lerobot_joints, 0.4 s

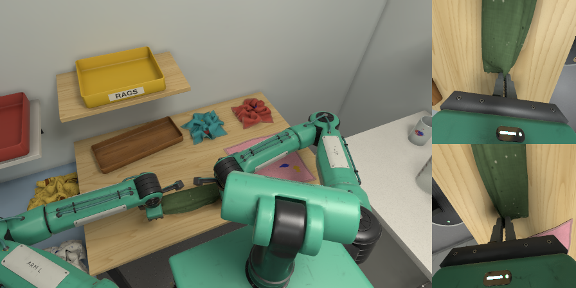R joints 82 32 -91 131 69 -94 16, 428 -84 33, 23 -3 -97, 96 -13 23, 7. L joints 91 45 -100 131 72 -80 -10, 461 151 34, 22 -3 -98, -97 13 -22, 4. Torso joints 626. Base. Camera -68 157 921, 61 -27 -74, -39 -92 1
{"right_j1.pos": 82.3, "right_j2.pos": 32.4, "right_j3.pos": -91.3, "right_j4.pos": 131.3, "right_j5.pos": 68.6, "right_j6.pos": -93.8, "right_j7.pos": 16.4, "right_grip.pos": 6, "left_j1.pos": 91.3, "left_j2.pos": 45.4, "left_j3.pos": -100.2, "left_j4.pos": 131.0, "left_j5.pos": 71.7, "left_j6.pos": -80.1, "left_j7.pos": -10.1, "left_grip.pos": 3, "t1.pos": 626.0, "forward.pos": 0.0, "left.pos": 0.0, "turn_left.pos": 0.0}

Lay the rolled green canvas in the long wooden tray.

{"right_j1.pos": 82.7, "right_j2.pos": 32.5, "right_j3.pos": -90.9, "right_j4.pos": 131.3, "right_j5.pos": 69.2, "right_j6.pos": -94.0, "right_j7.pos": 16.2, "right_grip.pos": 5, "left_j1.pos": 91.7, "left_j2.pos": 45.5, "left_j3.pos": -99.8, "left_j4.pos": 131.0, "left_j5.pos": 72.1, "left_j6.pos": -80.3, "left_j7.pos": -10.3, "left_grip.pos": 0, "t1.pos": 626.0, "forward.pos": 0.0, "left.pos": 0.0, "turn_left.pos": 0.0}
